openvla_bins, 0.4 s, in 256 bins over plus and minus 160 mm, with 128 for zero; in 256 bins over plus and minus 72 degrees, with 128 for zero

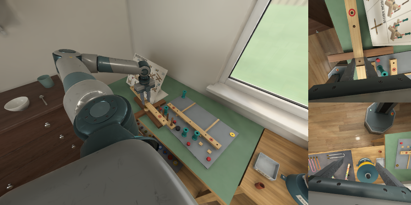R 629 274 148, 0 70 71, -47 -63 62, 128. L -59 -6 816, 0 71 71, 82 -41 40, 34. Base. Head 62 45. Camera 690, 0 -70 -71

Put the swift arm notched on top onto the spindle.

128 128 128 128 128 128 255 128 128 128 128 128 128 44 128 128 128 128 128
